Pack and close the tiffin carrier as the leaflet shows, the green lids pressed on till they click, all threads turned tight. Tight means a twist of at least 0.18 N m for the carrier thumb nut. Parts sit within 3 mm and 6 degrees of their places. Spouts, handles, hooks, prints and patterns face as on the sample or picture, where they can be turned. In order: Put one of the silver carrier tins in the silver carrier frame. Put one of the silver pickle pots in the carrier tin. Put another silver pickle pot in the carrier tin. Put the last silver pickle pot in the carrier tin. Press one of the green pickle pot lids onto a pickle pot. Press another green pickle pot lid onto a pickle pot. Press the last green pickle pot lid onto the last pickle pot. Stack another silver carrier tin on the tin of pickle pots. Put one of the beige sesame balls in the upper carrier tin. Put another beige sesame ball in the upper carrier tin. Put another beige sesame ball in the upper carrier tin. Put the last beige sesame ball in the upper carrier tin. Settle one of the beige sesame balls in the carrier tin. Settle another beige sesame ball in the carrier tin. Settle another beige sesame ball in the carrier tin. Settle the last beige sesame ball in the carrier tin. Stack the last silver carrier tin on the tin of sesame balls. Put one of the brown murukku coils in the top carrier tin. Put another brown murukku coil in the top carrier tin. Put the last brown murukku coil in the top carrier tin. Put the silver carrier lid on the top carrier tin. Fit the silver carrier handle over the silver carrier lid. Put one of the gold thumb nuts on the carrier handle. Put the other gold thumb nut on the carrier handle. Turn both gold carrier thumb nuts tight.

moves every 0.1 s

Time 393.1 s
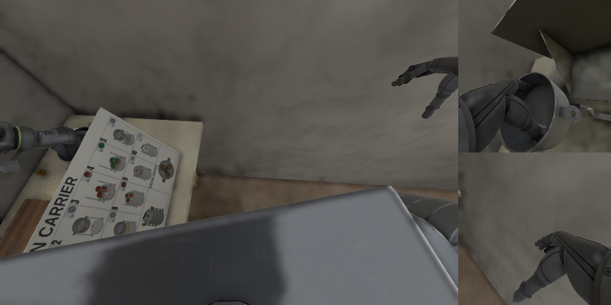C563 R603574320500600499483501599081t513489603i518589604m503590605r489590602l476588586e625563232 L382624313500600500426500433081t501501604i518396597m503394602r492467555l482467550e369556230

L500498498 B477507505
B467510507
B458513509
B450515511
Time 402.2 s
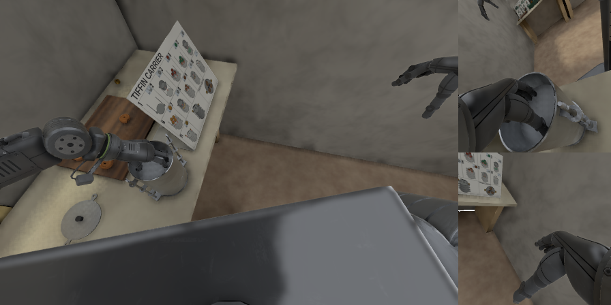C563 R603574320500600500483500599081t513489603i518589604m503590605r489590602l476588586e625563233 L441620298495600501403495476063t512497604i520422605m505421605r492467555l482467550e371559243

Lt501497500i500505500m500505500
Lt500489499i500517500m500517500
Lt500493498i500511500m500511500
Lt500501499i500501500m500502500
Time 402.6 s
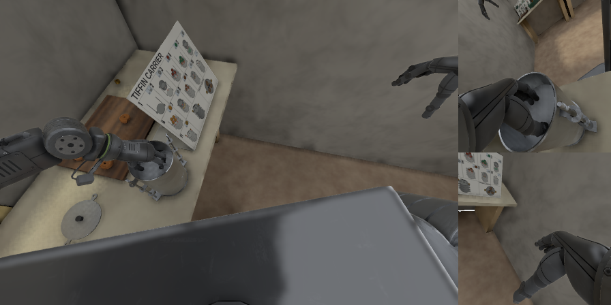C563 R602574320500600500483500599081t513489603i518589604m503590605r489590602l476588586e625563233 L441620298495600500403495475041t513488605i520435605m505434605r492467555l482467550e370559243

Lt500506500i500492500m500493500
hold
hold
L500498499
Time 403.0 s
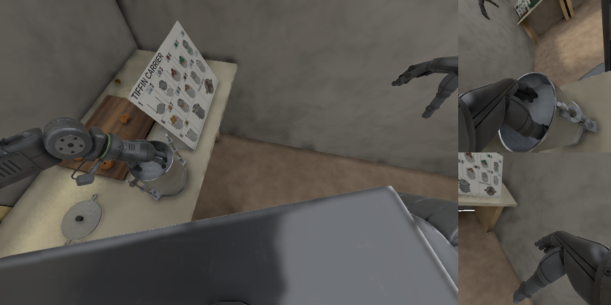C563 R602574320500600500483500599081t513489603i518589604m503590605r489590602l476588586e625563233 L441620298495600501403495475055t512494605i520426605m505427605r492467555l482467550e371559243

L500489499
L499477499
L498459500500498500500
L495446502499496499500
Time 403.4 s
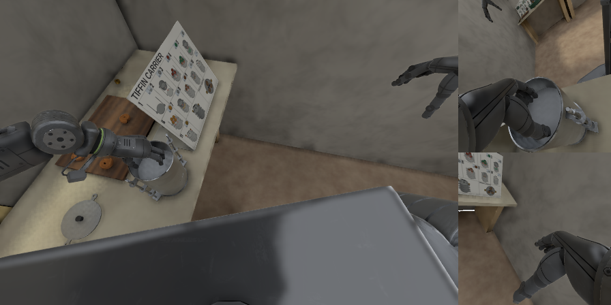C563 R602574320500600500483500599081t513489603i518589604m503590605r489590602l476588586e625563233 L441613299495600501404495474056t513495605i520426605m505426605r492467555l482467550e370557242

L488449506499489499500
L481460510498482498500
L475479514497477497500
L472493517497474497500
